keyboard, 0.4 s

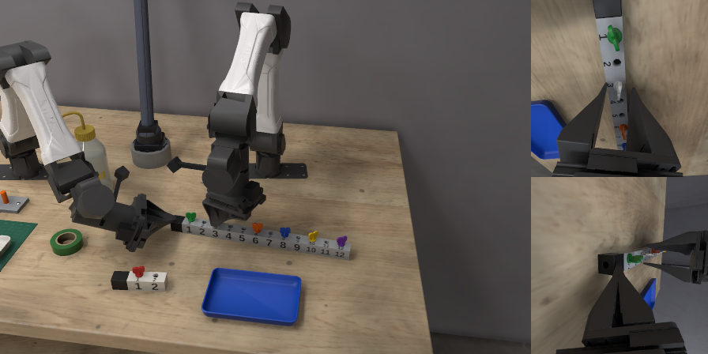R -192 678 830, 87 45 19, 44 -89 9, 0. L -91 667 816, 0 100 -1, 49 0 87, 31. Camera 710, 1 57 82, 100 -1 0

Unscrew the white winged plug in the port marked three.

L> a1 r1 s3 e49
